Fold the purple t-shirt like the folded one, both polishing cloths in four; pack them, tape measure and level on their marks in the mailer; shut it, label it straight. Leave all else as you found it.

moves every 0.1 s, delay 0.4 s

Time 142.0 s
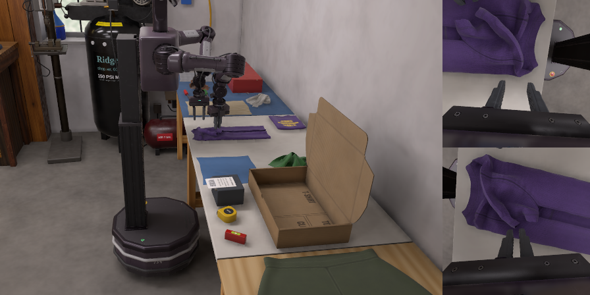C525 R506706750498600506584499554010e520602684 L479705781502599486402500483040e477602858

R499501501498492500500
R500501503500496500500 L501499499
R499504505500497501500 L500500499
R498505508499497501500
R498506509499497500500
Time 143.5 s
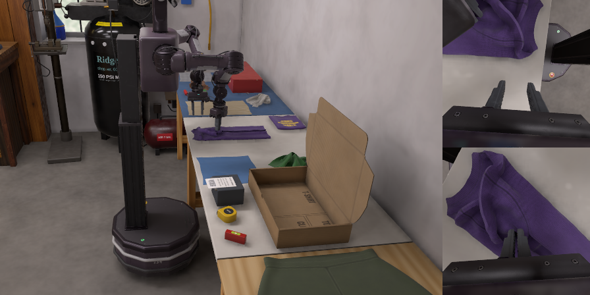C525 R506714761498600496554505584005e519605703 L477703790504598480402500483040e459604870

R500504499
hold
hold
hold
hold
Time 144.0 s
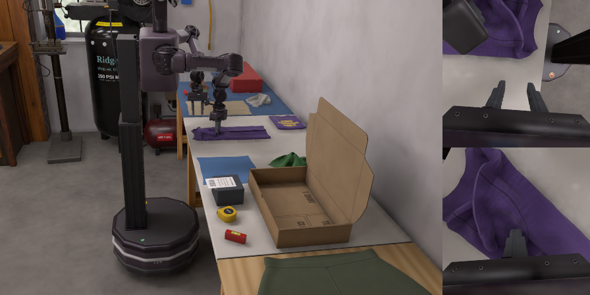C525 R506719761497600497554504584000e519608703 L477703790504598480402500483040e459604870

hold
R498500497500500500510
R497500495500500500520
R496500494e500498501
R496500493500500500510
R496500493
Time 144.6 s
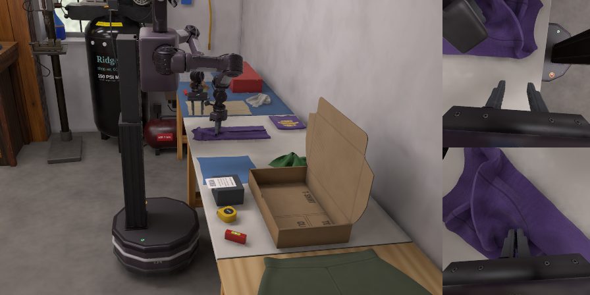C525 R506719761497600497554504584010e519608703 L477703790504598480402500483040e459604870

R497500494500500500510
R497500494
R497500494500500500510
R496500493
R496500494500500500510
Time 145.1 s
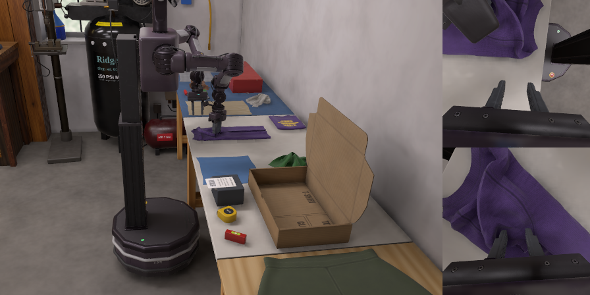C525 R504719758497600497554504584039e520607702 L477703790504598480402500483040e459604870

R497500494
R497500494500500500510
R496500493
R496500494500500500510
R496500494
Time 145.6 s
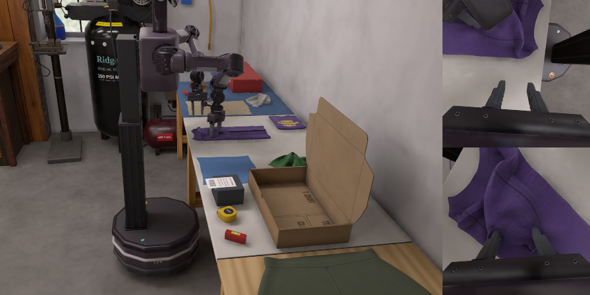C525 R503718756498600497554504584063e520606700 L477703790504598480402500483040e459604870

R497500494500500500510
R497500494
R497499495
R497496496
R498492497
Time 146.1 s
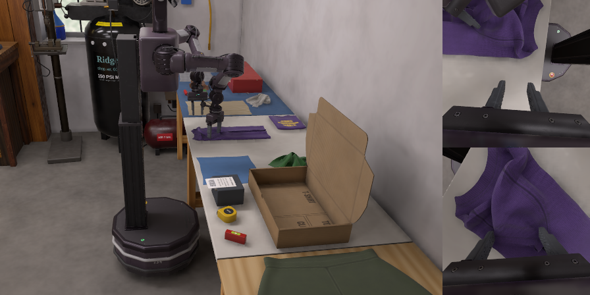C525 R501718753498600497554504584089e520606697 L477703790504598480402500483040e459604870

R499487499
R499482499
R500480499
R500481499
R499485499
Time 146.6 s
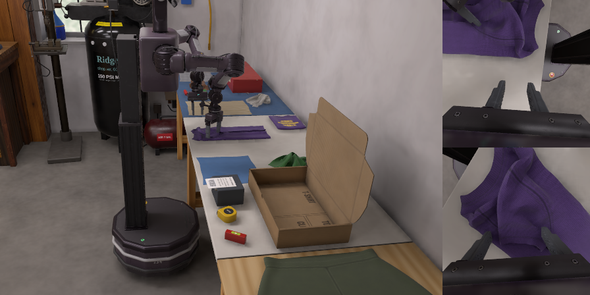C525 R500716752498600497554504584092e520604696 L477703790504598480402500483040e459604870

R499490499
R499495499
hold
hold
hold
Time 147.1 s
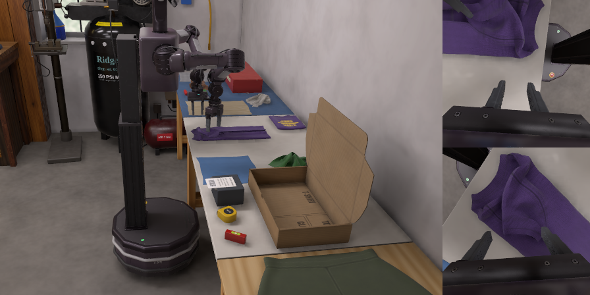C525 R500707752498600497554504584092e520599694 L477703790504598480402500483040e459604870

R498499498500507500492
R497499496501513500484e500502495 L499499499500500500497
R496500494502515500500e501501489
R494500492502516500476
R492500490502515500500
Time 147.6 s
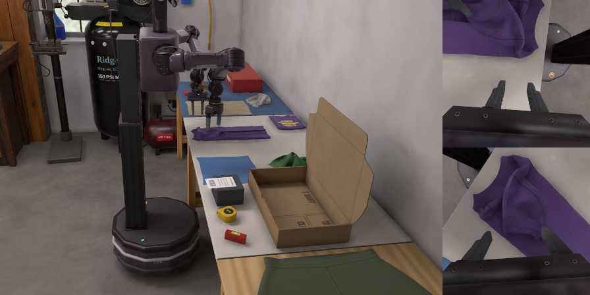C525 R500706752497600497557504582092e520599693 L477703790504598480402500483040e459604870

R492500489502515500476
R491500489502515500500 L500501497501500500500
R489500488502515501492 L501502493502500500500
R489500488502515501500 L502504489503500501500
R490500488502515500492 L502506486503500501500
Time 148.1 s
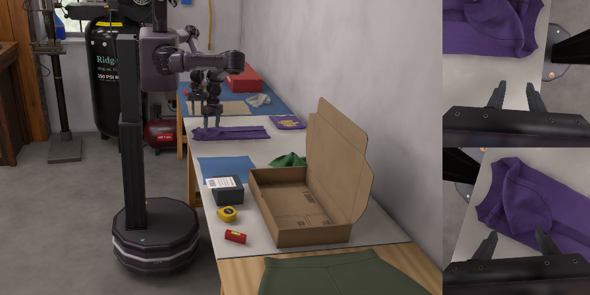C525 R497706748497600501579502562060e520601686 L477703790504598479402500483037e459604870

R490500489502515500500 L503507483503500500500
R490500491502515500492 L504507481502500500500
R491501493502515500500e499504490 L504507480502500501500
R492502495502514501500e498502493 L503508481503500501500
R493504498501508500500e500505498 L503507482503500500500
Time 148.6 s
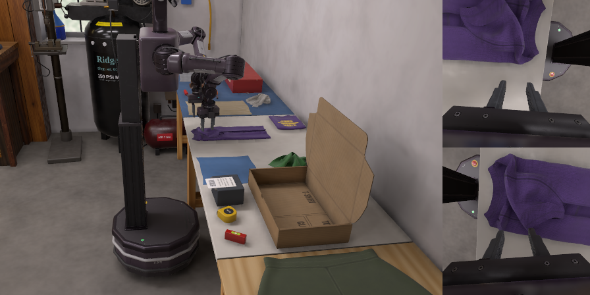C525 R491706742498600506593500536044e519605678 L478706784503599484402500482037e472606862

R492507500500502500500e500509503 L502506484502500500500
R493509501e500508505 L501504489502500500500
R495508502500500500500 L501502494503500500500
R496505501 L500501497
hold
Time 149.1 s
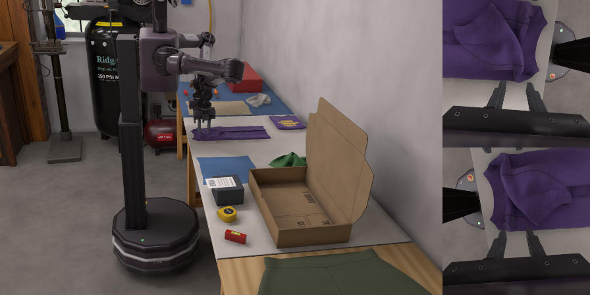C525 R487708740499600509598500518036e519608676 L479710774502599489402500482037e485611849

hold
hold
R499503500 L498503500500500500497
R498506499500500500497 L498507501
R496510499 L498511501
R495513499 L497513500
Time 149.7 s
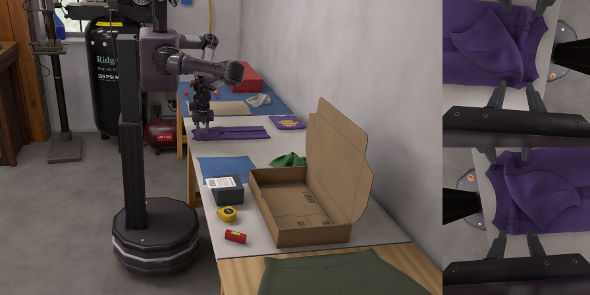C525 R486711741498600509598500518036e519609677 L480711772502600491402500482037e488611845

R495513499 L497513500500500500496e501505498
R496511499 L498511500
R498508499 L499507500
R499505499500500500497 L499505500
hold
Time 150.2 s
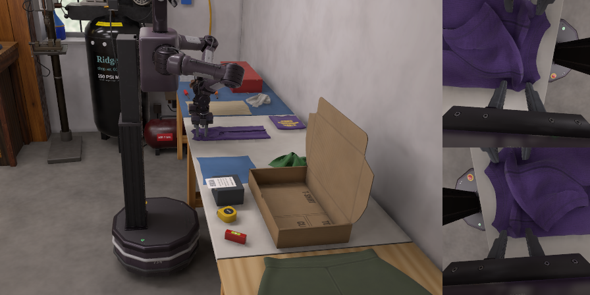C525 R484716741498600508598500518033e518614678 L479716773502600491402500482033e488615844

R500500500500500500495 L499500500500500500493
hold
R500500500500500500494 L499501500500500500493
R501500500 L500501500
R501500500500500500493 L500500500500500500493
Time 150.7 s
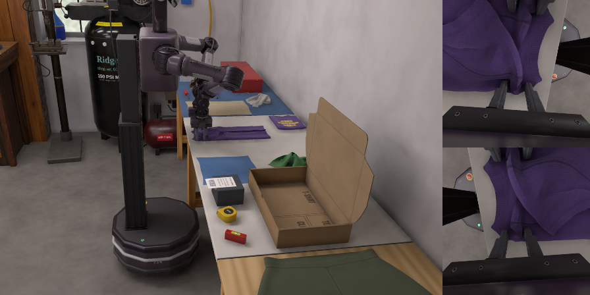C525 R484719740498600508598500518025e518615678 L479719773502600491402500482027e488616844

L500500500
R500500500500500500495 L500501500500500500495
L501501500
R501501500500500500495
L501500501
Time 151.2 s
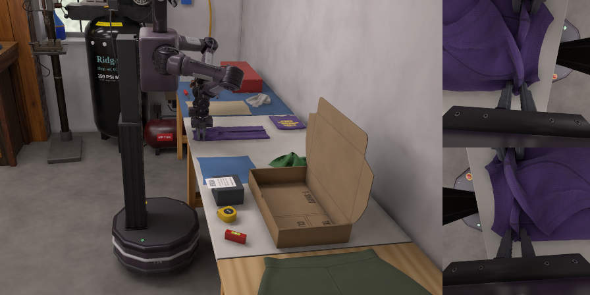C525 R484719741498600508598500518013e518615678 L479719773502600491402500482013e488616844

R501500500
hold
hold
hold
R500496500 L501496500500500500500
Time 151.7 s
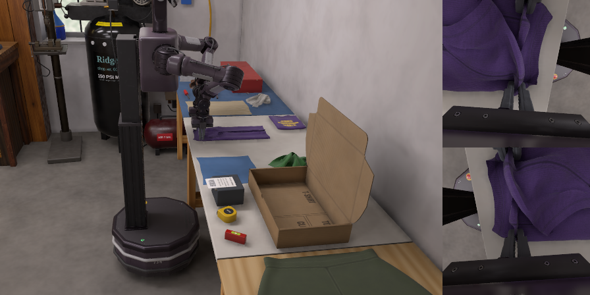C525 R485719741498600508598500518004e518615678 L480719773502600491402500482008e487616845

R502491500501500500500 L502491501
R505485500e501486495 L504485502499500500495
R506480500 L506480502
R507478501501500500500 L507479502
R509480501 L508480502
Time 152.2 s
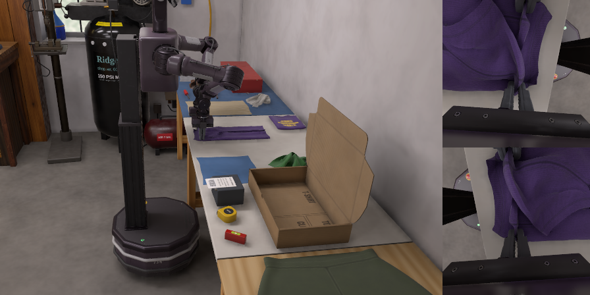C525 R486718741498600509598500518004e518614677 L480718773502600491402500482007e487615845

R513483502 L512482503
R516485503 L516484503
R520486505 L520486505e498487504
R524487506e500492498 L524487506e498487503
R526490506e499491497 L526490506e497490502
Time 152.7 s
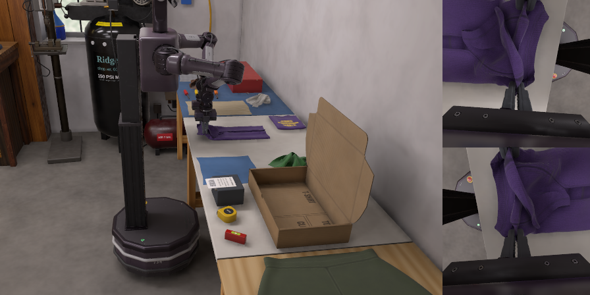C525 R490708741498599510598500518004e518606673 L485708774502599490402500482004e486607848

R527492505 L527493506e499494501
R528494506 L528494506500500499500e500494500
R528497506 L529496506e502494498
R530498507 L530498506
R532499507 L531499507
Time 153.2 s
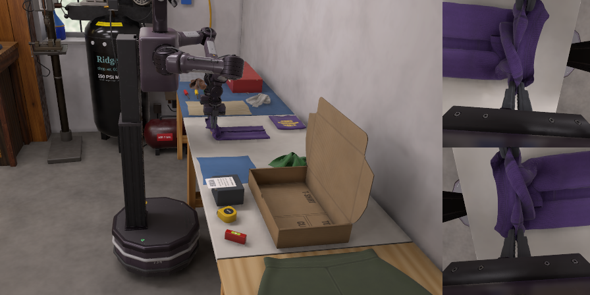C525 R504701743498599510598500518004e518600671 L498701777501599490402500482004e485602850

R532499507 L532499507
R532498508 L532498507
R530498507 L530499507
R529499506 L529499507
R527499506 L527499506
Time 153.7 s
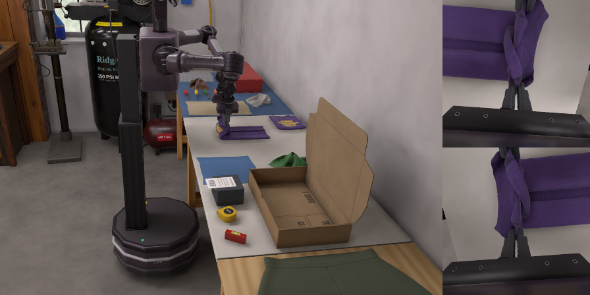C525 R521700746498599510598500518004e518599673 L515700780502599490402500482004e486600847

R526499506e502498514 L526499505e508499488
R525499505e501498515 L525499506e509497487
R524499505 L524498506
R523499505 L523498505
R521499505 L521499505
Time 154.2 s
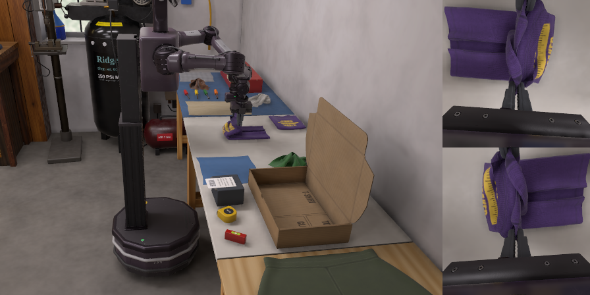C525 R538700750498599510598500518004e519598679 L532700783502599490402500482004e490600843

R519499504 L520500505
R517500504 L518500504
R516500503 L516500503
R515501503 L515500503
R514501503 L514501503
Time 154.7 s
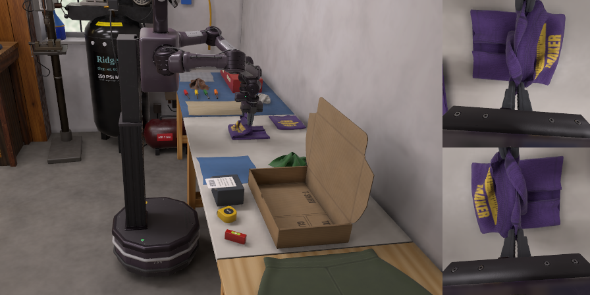C525 R551699752498599510598500518004e520599686 L546699785502599490402500482004e493600836

R513502503 L512502503
R509502502 L508502503
R505501501 L505501501
R502500500 L502500500
hold
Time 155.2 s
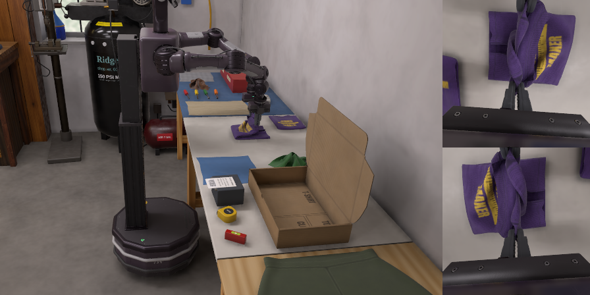C525 R561700754498599510598500518004e520601692 L555700787502599490402500482004e496601831

hold
hold
hold
hold
hold
R501504499 L501504501
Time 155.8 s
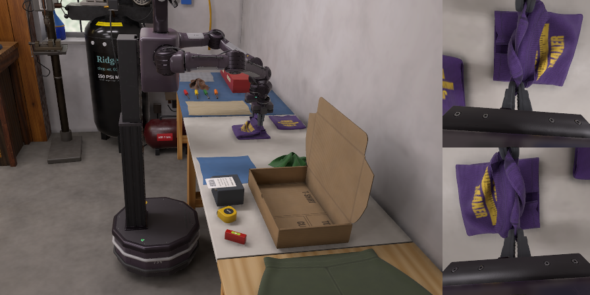C525 R563701754498599510598500518004e520601694 L558701787502599490402500482004e497602829

R504509499 L504509502
R506514500 L505514502
R506516500 L505516502
R504516499 L503516502
R502514498 L501515501
R500514498 L500513501
R499513499 L499513500
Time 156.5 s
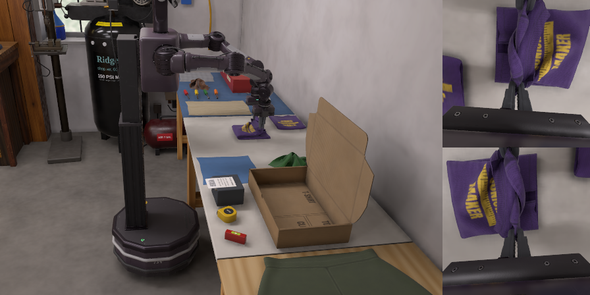C525 R566707754498599510598500518004e520606697 L561707788502599490402500482004e498606826

R499510499 L499510500
R500506499 L499507501
R499503498
hold
L498499500
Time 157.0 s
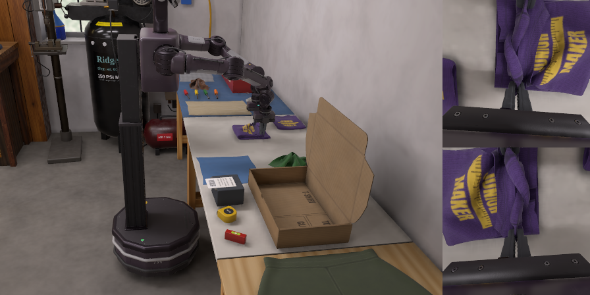C525 R567714754498599510598500518004e520611700 L561715788502599489402500482004e498611823

hold
hold
R499500499500500500518 L499499500500500500518
hold
R498499499 L498499500
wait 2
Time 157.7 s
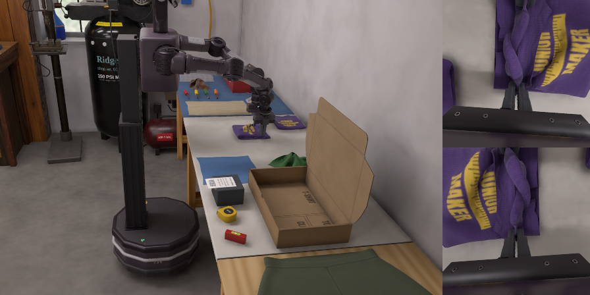C525 R567715754498599511598500518004e519611700 L562715789502599489402500482004e498611823

hold
R498499500500500500522 L498499500500500500522
hold
hold
R499499499
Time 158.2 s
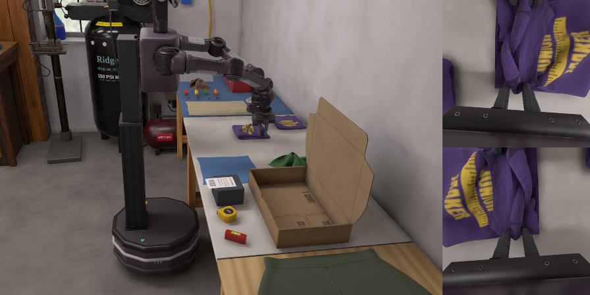C525 R567715754498599510598500518022e520611700 L561715789502599489402500482022e498611823

R499496499 L499496500
R498490499e500492503 L499490500
R498485499e501491501 L498485499
R498482499e501491500 L497482499
R497483499500500500497 L496483499500500500496
R494485498 L494485499e500489502
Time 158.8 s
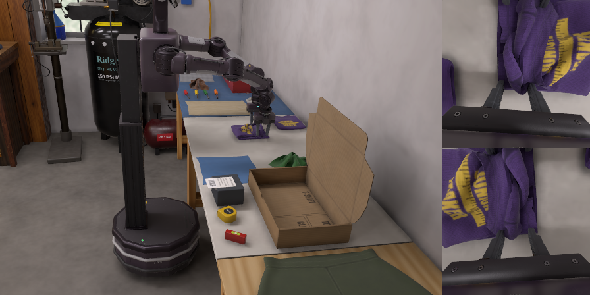C525 R567714754498599510598500518044e520609700 L562714789502599489402500482044e498610824

R489488497500500500493 L489489498500500500493
R485490496 L485490496
R482491495500500500497 L481491495500500500497
R482492495 L480491495
R484493496500500500496 L482493496500500501496
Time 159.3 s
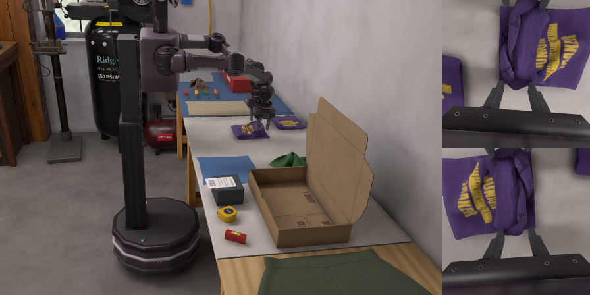C525 R566706754498599510598500518039e520603696 L560706789502599489402500482043e497604828

R487495497 L487496497
R491497497 L492498498
hold
hold
hold
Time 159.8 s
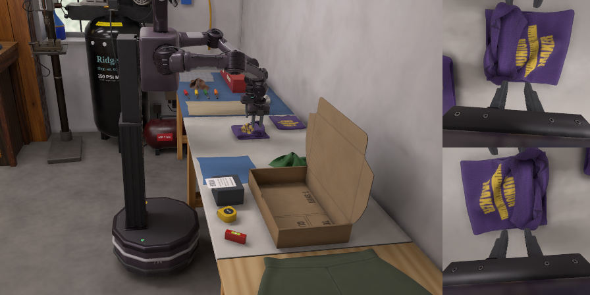C525 R557702752498599510598500518030e520600688 L551702787502599489402500482030e495601834

hold
R497501501501500499494 L498499497499500498494
R495502503503500499487 L497500494498500497487
R491504504504500499500 L495502490497500498500
R490506504504501499481 L494502487497500498481
R489508504504501499500 L493503486497500498500
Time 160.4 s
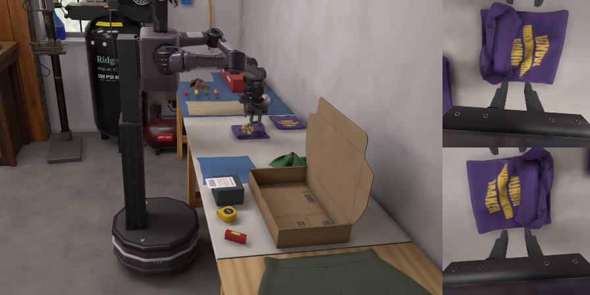C525 R556702752498599511598500518030e520600687 L550702786502599489402500482030e494601835

R489508505504500499496 L494504487497499497489
R491509504504500499500 L495504490497500497500
R494508504503500499500 L497504493497500498500
R496509502502500500500 L498506496
R498510501 L499508499499500499500
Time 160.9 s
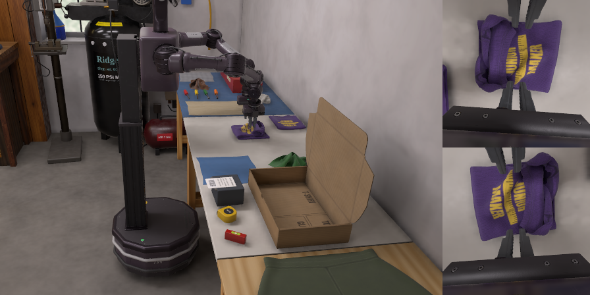C525 R551705754501598517599496517005e520603682 L547703780506598484402503482005e493604838

R499510500 L499509501
R499509501 L498510502
R498509500 L498510502
R499508500 L498508502
R499506499 L498507502
